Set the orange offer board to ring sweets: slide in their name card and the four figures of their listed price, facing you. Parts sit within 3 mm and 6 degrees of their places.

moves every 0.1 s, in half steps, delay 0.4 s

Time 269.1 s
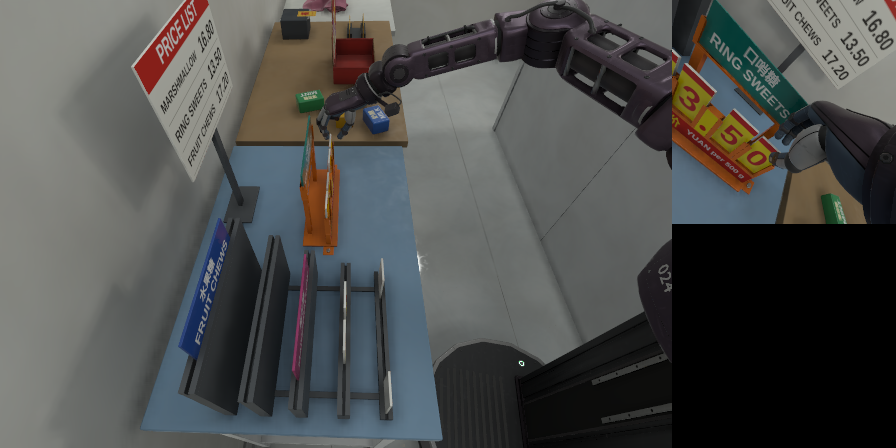C553 R498621408479598504402479496018t513524605i520554605m505555605r491533555l481534548e594565399

R532472494
R516484495
hold
R502498496
hold
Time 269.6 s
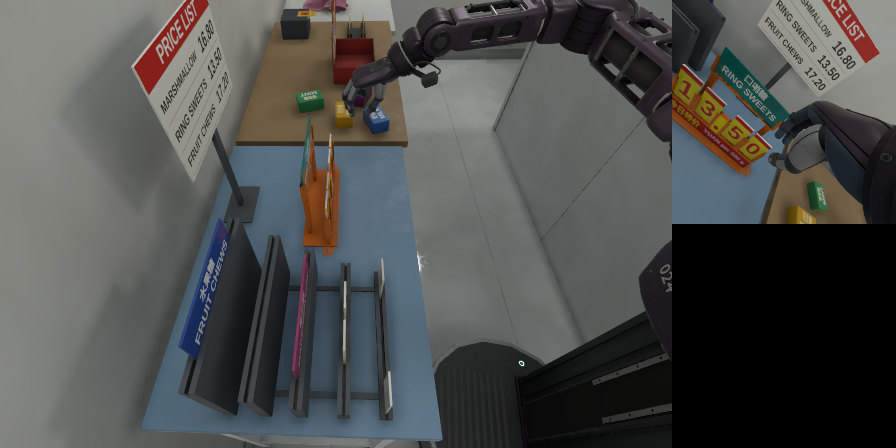C553 R513604406478598504402479496020t513523605i520556605m505555605r492534555l482533550e611561403

hold
hold
hold
R500500498
hold
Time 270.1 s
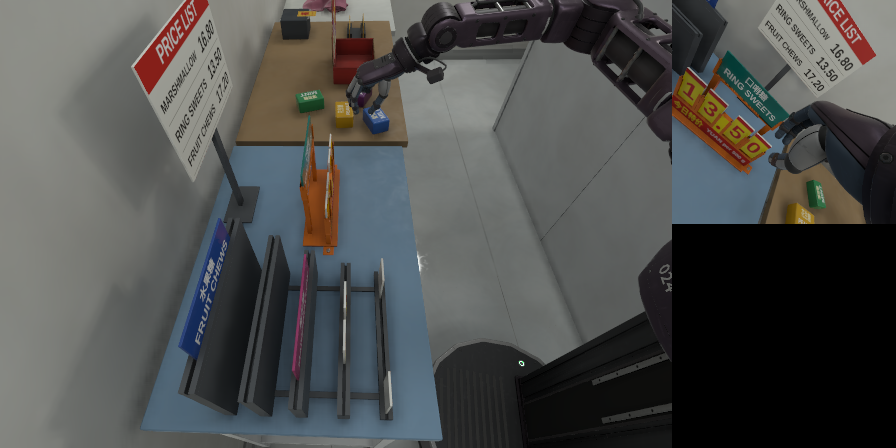C553 R515603406479598504402479496020t513523605i520556605m505555605r492534555l482533550e613562404

R500500498
hold
hold
hold
hold
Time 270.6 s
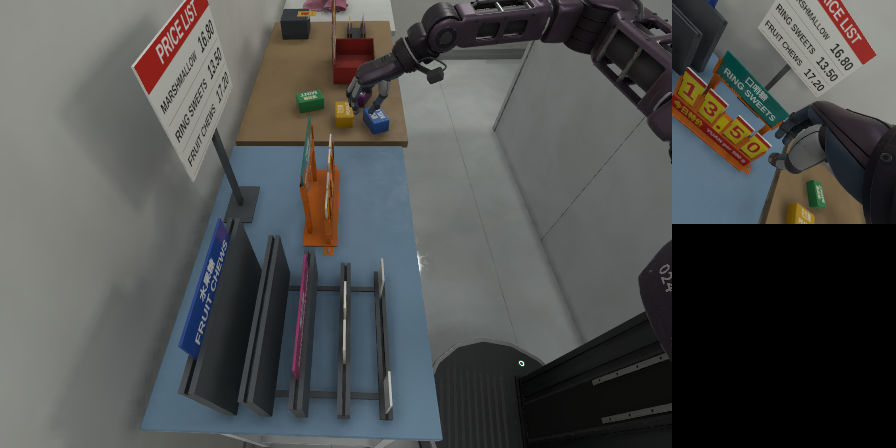C553 R515603406479598504402479496020t513523605i520556605m505555605r492534555l482533550e613562404

done
